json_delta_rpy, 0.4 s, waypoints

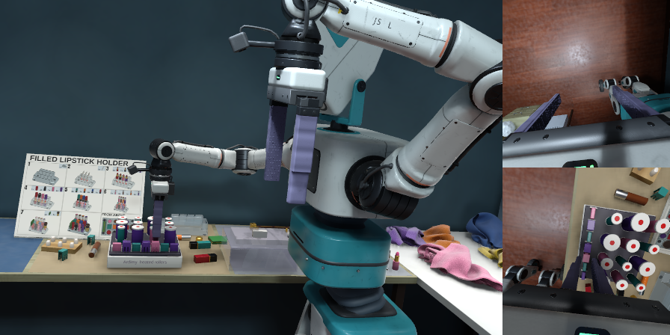R 464 -399 892, 0 1 -100, 3 -100 -1, 25. L 306 398 1242, 0 0 -100, 0 -100 0, 128. Base. Camera 503 1075 1390, -21 -96 -18, -98 19 9

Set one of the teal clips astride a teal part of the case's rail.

{"right": {"position": {"x": -0.3, "y": 0.0, "z": 27.1}, "rotation": {"roll": -0.2, "pitch": 0.1, "yaw": 0.0}, "grip": 0.33}, "left": {"position": {"x": 0.2, "y": 0.0, "z": -0.1}}, "base": {"forward": 0.2, "left": 0.0, "turn_left": 0.0}}
